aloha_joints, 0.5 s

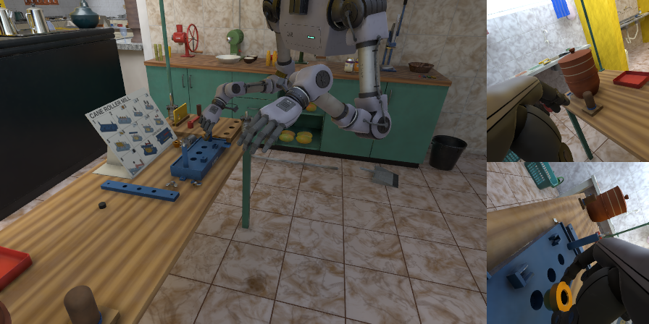R joints -26 11 119 31 -47 -64, 368 -268 101, 41 -19 -89, 59 80 11, 19, tips 14 23 124, 22 69 125, 5 45 62, -12 43 56, -28 40 51. L joints -9 17 135 0 -71 40, 458 326 324, 39 -15 -91, -86 -41 -30, 96, tips 15 12 123, 26 -105 124, 5 -106 125, -16 -106 122, -40 -102 103. Torso joints 562. Base. Camera 821 917 645, -42 -77 -48, -88 48 1
[-0.154, 0.301, 2.365, -0.001, -1.237, 0.705, 1.00, 0.015, 0.012, 0.123, 0.026, -0.105, 0.124, 0.005, -0.106, 0.125, -0.016, -0.106, 0.122, -0.040, -0.102, 0.103, -0.451, 0.197, 2.078, 0.549, -0.820, -1.114, 0.20, 0.014, 0.023, 0.124, 0.022, 0.069, 0.125, 0.005, 0.045, 0.062, -0.012, 0.043, 0.056, -0.028, 0.040, 0.051, 0.562, 0.000, 0.000, 0.000]

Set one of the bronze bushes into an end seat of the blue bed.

[-0.154, 0.303, 2.365, 0.001, -1.237, 0.706, 1.00, 0.015, 0.012, 0.123, 0.026, -0.105, 0.124, 0.005, -0.106, 0.125, -0.016, -0.106, 0.122, -0.040, -0.102, 0.103, -0.409, 0.165, 2.006, 0.528, -0.792, -1.133, 0.04, 0.020, 0.051, 0.115, 0.021, 0.043, 0.115, 0.005, 0.045, 0.062, -0.012, 0.043, 0.056, -0.027, 0.040, 0.051, 0.562, 0.000, 0.000, 0.000]
